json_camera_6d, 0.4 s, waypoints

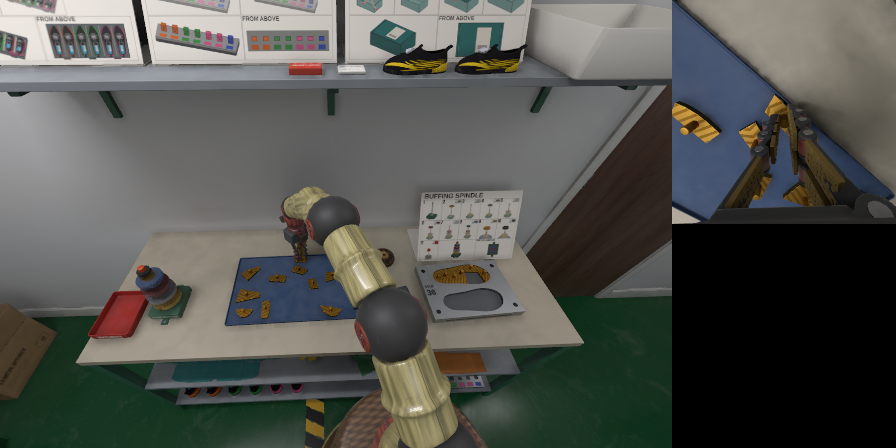R -153 134 1142, -1 70 72, 67 -53 52, 10. Base. Camera 950, 0 -70 -72
{"arm": {"position": [-0.153, 0.134, 1.142], "rotation": [-0.741, -0.484, 0.466, 0.672, -0.528, 0.520], "gripper": 0.010}, "base": [0.000, 0.000, 0.000]}

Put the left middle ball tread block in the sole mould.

{"arm": {"position": [-0.152, 0.119, 1.128], "rotation": [-0.746, -0.477, 0.463, 0.665, -0.532, 0.524], "gripper": 0.007}, "base": [0.000, 0.000, 0.000]}
